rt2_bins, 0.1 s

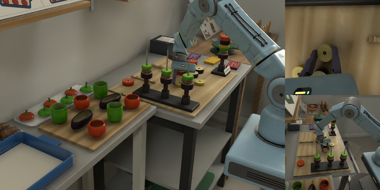R 531 -151 32, -15 60 -79, 97 23 0, 38. Camera -20 1098 636, 45 -78 -45, -86 -51 2

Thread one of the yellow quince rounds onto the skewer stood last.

0 128 129 132 128 128 128 126
